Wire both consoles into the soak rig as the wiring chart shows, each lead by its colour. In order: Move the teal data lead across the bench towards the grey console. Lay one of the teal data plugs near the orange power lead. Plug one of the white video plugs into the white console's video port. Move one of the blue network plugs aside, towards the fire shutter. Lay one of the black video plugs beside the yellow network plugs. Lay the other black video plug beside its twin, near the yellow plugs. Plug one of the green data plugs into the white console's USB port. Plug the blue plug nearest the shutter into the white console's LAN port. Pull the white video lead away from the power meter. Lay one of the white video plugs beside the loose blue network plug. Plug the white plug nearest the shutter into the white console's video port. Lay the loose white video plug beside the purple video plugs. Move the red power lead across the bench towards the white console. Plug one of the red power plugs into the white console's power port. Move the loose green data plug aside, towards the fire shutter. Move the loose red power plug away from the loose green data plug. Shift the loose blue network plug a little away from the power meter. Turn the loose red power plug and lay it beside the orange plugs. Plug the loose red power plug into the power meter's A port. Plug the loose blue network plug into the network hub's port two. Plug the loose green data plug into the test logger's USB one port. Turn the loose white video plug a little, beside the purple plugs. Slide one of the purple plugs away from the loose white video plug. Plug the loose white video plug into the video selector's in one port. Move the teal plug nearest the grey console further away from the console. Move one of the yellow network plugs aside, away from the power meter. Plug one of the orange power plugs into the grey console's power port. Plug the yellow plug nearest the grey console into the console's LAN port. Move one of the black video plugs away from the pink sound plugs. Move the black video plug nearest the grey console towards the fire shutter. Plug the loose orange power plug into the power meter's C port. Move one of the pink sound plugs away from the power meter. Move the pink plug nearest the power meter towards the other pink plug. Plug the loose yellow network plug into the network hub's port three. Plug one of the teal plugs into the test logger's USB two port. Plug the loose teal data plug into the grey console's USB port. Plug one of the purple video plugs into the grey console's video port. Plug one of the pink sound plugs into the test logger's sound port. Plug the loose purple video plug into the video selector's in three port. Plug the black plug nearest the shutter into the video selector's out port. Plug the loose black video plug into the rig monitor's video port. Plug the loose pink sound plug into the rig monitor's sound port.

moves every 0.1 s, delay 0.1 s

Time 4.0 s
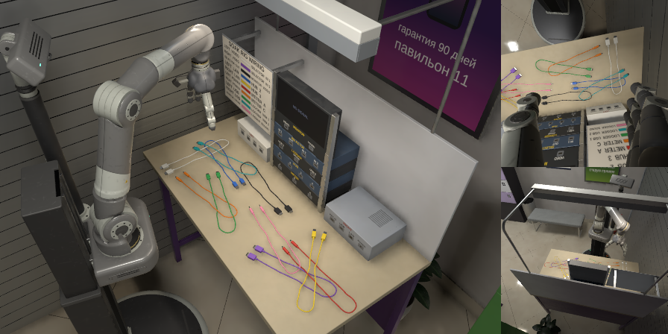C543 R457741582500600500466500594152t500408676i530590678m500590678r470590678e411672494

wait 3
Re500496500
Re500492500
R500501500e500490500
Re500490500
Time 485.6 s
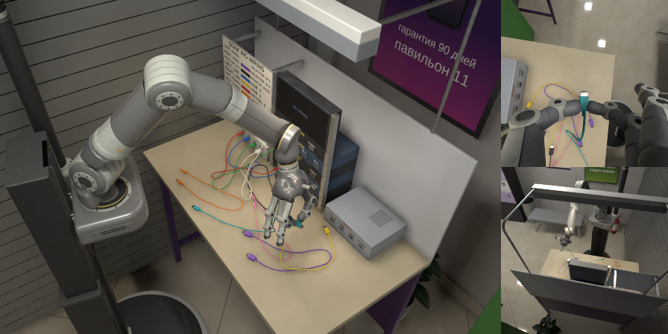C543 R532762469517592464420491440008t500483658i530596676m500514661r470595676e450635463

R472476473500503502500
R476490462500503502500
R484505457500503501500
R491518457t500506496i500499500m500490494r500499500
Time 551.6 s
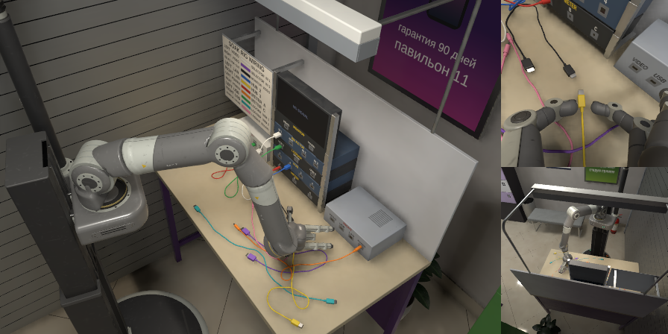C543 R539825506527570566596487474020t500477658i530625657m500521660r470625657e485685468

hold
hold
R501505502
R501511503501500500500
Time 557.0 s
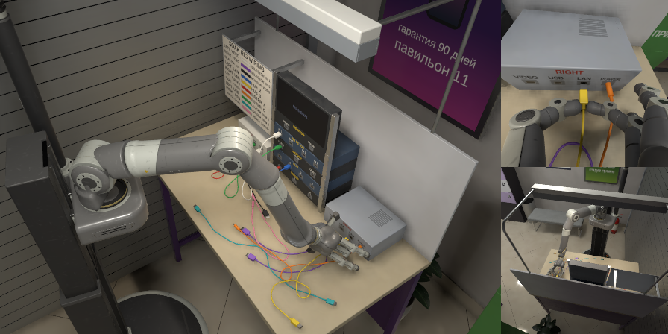C543 R579823495566567535551495414007t500483658i530595676m500514660r470595676e487691467

R502499501
R501499502
hold
hold
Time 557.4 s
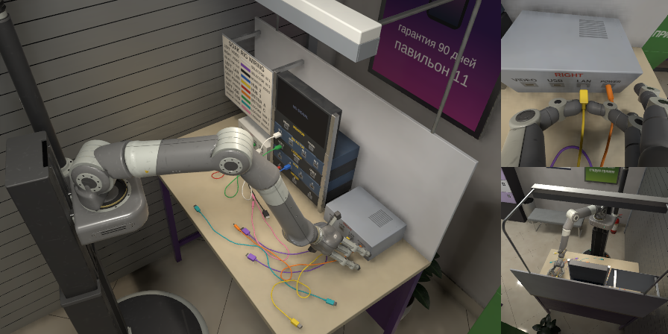C543 R580823495566567535551495414007t500483658i530595676m500514660r470595676e487691467

R500501501504500495500m500493496r500501500
R500502501507500489500t500506497m500491496
R501502499508500487500t500507496m500489494
R501502499508500488500t500508495m500488493r500499501e502523486
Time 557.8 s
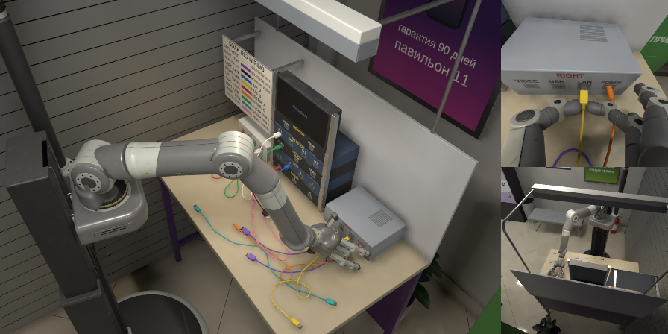C543 R580823496570560538550496414007t500483658i530595676m500513660r470596676e487694465

R501501500508500488500t500509495m500486492
R501501501508500488500i500499501m500487493r500498501
R502501501m500486492
R504500502502500497500t500510494m500484491
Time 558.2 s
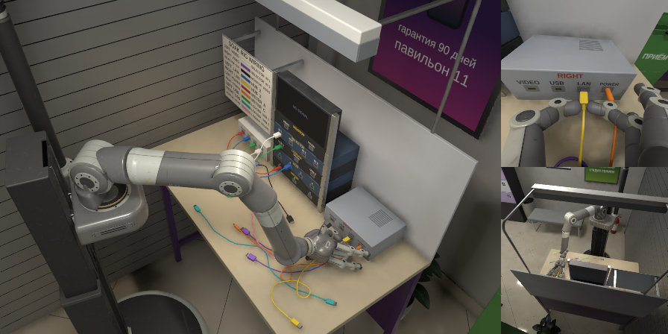C543 R581824495580541544550497413007t500483658i530595676m500514660r470595676e487704458

R505499503t500511493m500482489
R505500504t500512493m500481489
R505500503
R506500504
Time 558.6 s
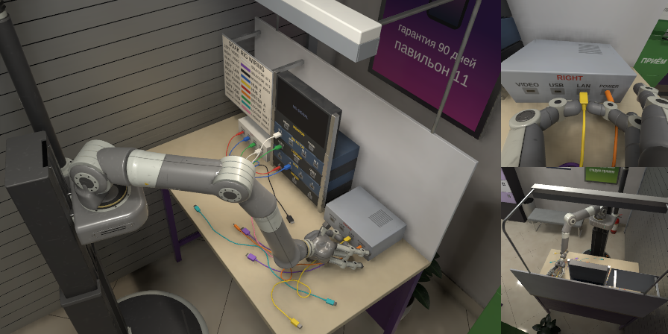C543 R582823496581538545550497413007t500483658i530594677m500514660r470594677e487706457

R507500505
R508500506
R509500507
R510500507
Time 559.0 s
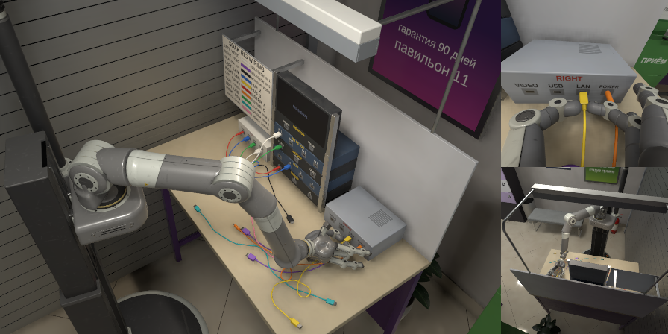C543 R582824496581539545550497413008t500483657i530594677m500514660r470594677e487707458

hold
hold
R505500503t500506497m500490495
R503500502t500501500m500499500
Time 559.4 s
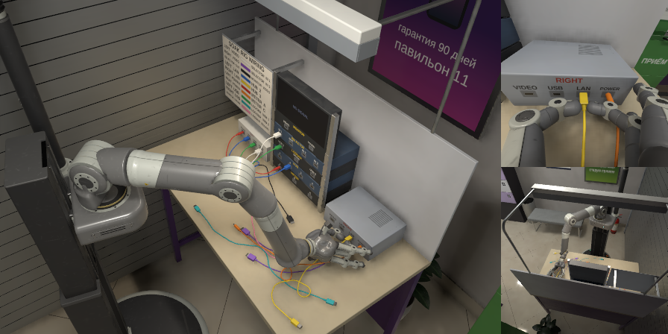C543 R583823497581538545550497413008t500483658i530594677m500514660r470594677e488707458

R500500501t500498500m500501500
R498500499t500497500m500503500
R496498497t500495500m500504500
R493494495t500493500i500509496m500508500r500509496
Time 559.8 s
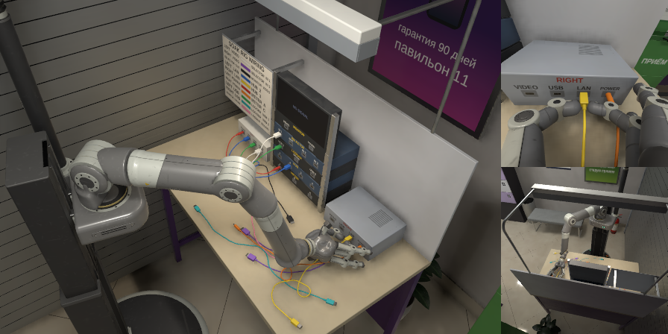C543 R583823497581538545550497413011t500481658i530594677m500516660r470594677e488707458

R488486494t500495500i500517491r500517491
R483480494499499501500i500518489r500521487
R476476497498494503500i500515490r500519487
R471477500496489505500i500514490r500514490e492460499
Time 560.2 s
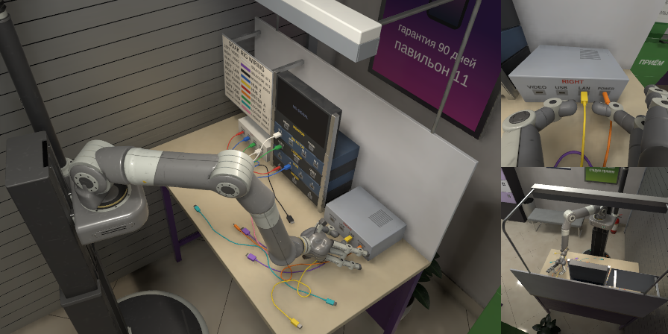C543 R576816494580540546551497414023t500476657i530611668m500522660r470612667e486699455

R469482503495486506500i500511492r500508493e492462505
R468487507494484507500i500507494r500504497
R467490510493484507500r500504497
R467492513493484506500i500502498r500504496
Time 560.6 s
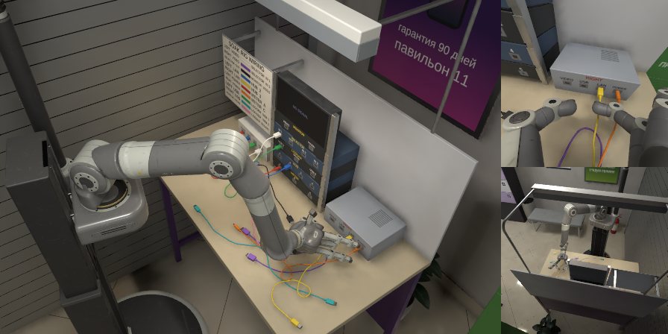C543 R562809497565550557568495427024t500475657i530623659m500523660r470622659e483683456

R467494514492483506500i500503497r500501499
R469495514492483506500r500501499
R472496514492483505500r500503497
R474497514491483505500r500503497
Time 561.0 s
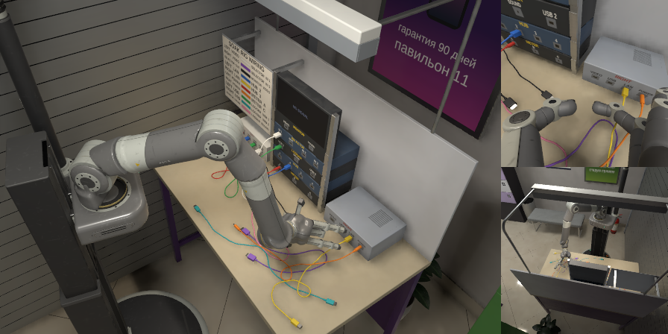C543 R548806503546562564584494446024t500475658i530622659m500523660r470623659e480673462

R477498515491484504500
R479499515491484503500r500503497
R481500515491483503500
R482501515491484503500
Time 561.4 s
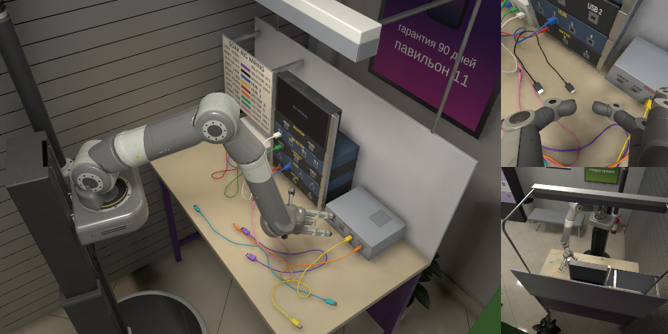C543 R537806509527572564595492469024t500475658i530622659m500523660r470622659e478667471

R482502517490484502500
R482504519490484501500
R482505521491484500500
R482506522491484500500
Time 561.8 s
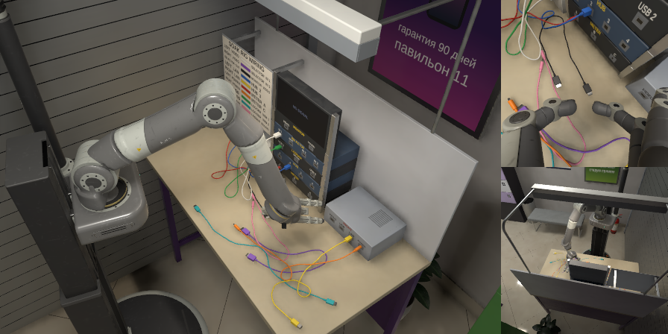C543 R529807517511581558599491493024t500475658i530622659m500523660r470622659e476664482

R482507524490484500500
R482508526490484499500
R483510524491484498500
R485513521492485497500
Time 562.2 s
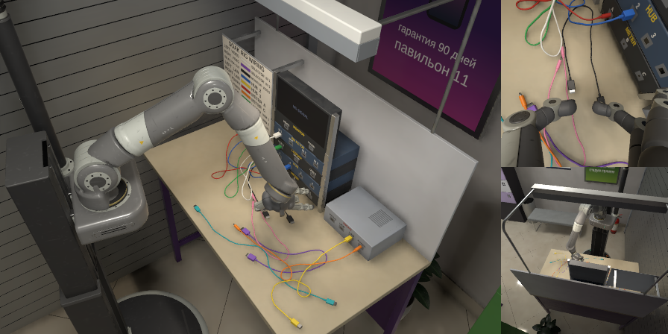C543 R521811528499588547598491519024t500475658i530622659m500523660r470622659e474663497

R487520519493487498500
R488527517494490498500
R492528511
R495524505
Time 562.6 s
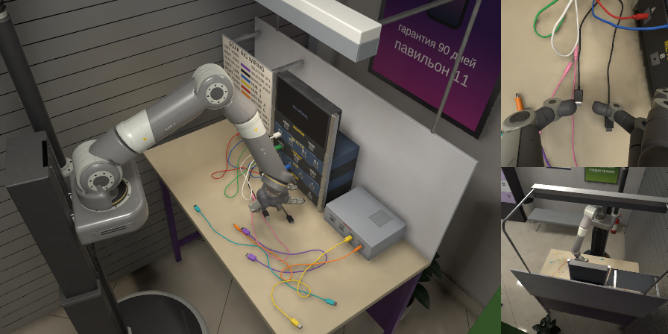C543 R515821536494592538592490537024t500475658i530622659m500523660r470622659e473669509

R498514500500500500500
R500504500
hold
hold
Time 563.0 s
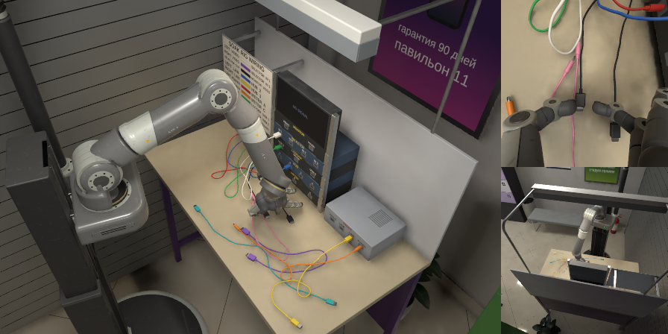C543 R514826536494592538592491537024t500475658i530622659m500523660r470622659e475674510

hold
hold
R498501500500503500500
R495503500500505500500
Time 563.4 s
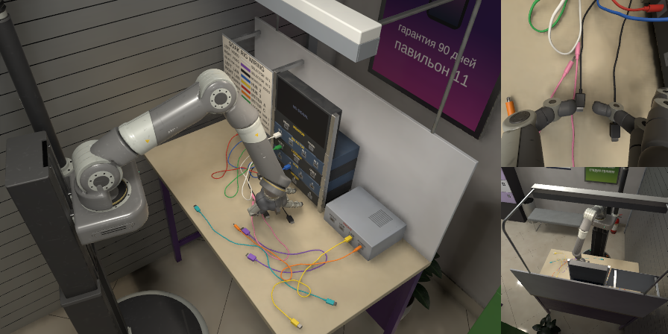C543 R514826536495592538593490537024t500475658i530622659m500523660r470622659e474673510

R496508500
R499513500
R501512500
R500507500
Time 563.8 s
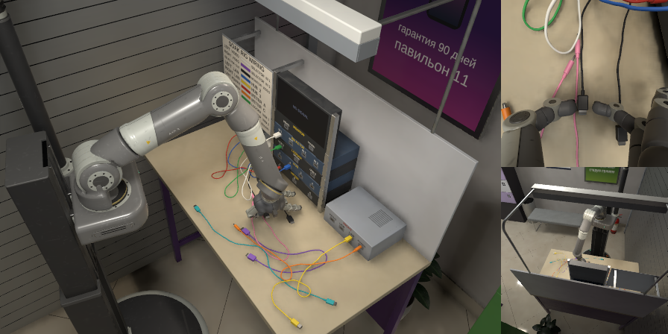C543 R513830536496592538594491533024t500475658i530622659m500523660r470622659e476675510

hold
R500500499
hold
hold
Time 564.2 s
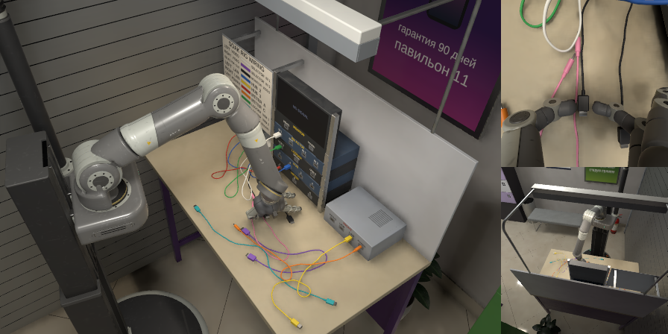C543 R513831536496592538594490533024t500475658i530622659m500523660r470622659e476677510

R500500500t500504500i500503497m500496500r500502498
Rt500505500m500495500
hold
Rt500503500i500503497m500495500r500503497
Rt500503500m500495500
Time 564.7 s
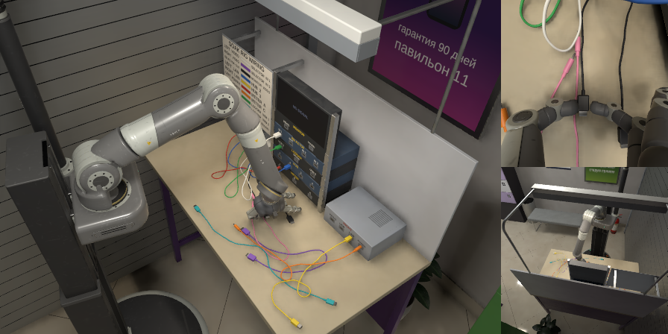C543 R513831536496592538594490533016t500479658i530622660m500519660r470621660e476677510

Rt500503500m500495500
Rt500499500m500499500
Rt500501499i500502498m500496498r500502498
Rt500502498i500498502m500494496r500498502
Ri500494505r500494505
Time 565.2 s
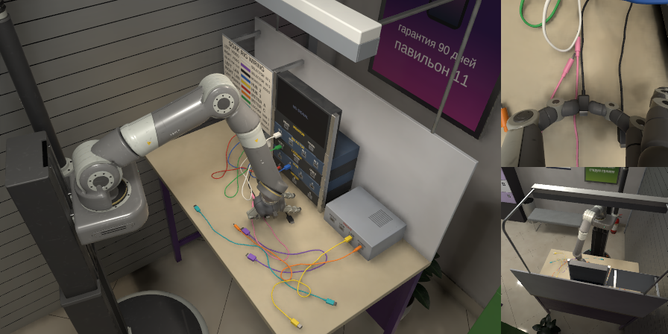C543 R513831536496592538594490533013t500480658i530620661m500516660r470620661e476677510

Rt500504498i500492506m500494497r500493506
Ri500492506r500492506
Ri500494504r500494504
R500499500t500505498i500495503m500492497r500496503
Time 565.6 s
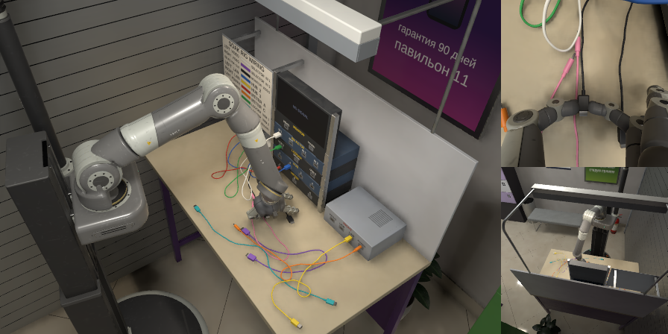C543 R513831536496592538594490533012t500480658i530612668m500516660r470612668e476677510

R502493498t500507496m500489494r500497502
R504485495500501500500i500495503m500488493r500497502
R508480490t500508496i500494503r500499501
R512479484500502500500i500494503r500498501
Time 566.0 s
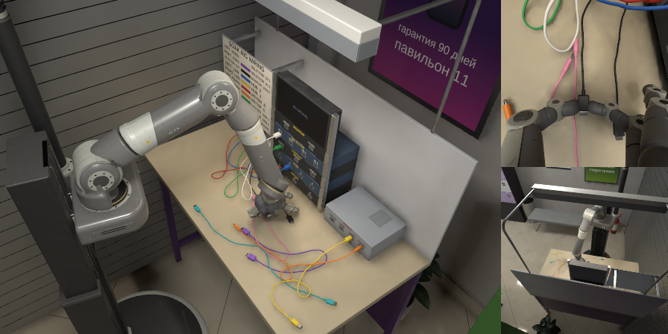C543 R515827534496592538594490532012t500480658i530606671m500515660r470608670e475674509

R516479481i500495503r500499500
R518480478500502500500i500495503
R518481478500503501500
R517482477500503501500i500498501r500506496
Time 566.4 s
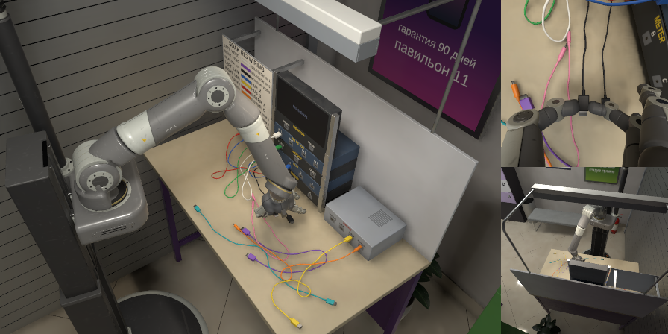C543 R522818526498592538595490529012t500480658i530599675m500516660r470602674e474669505

R518482477500503500500
R518483476500503500500
R517484476500503500500
R518484475500503500500
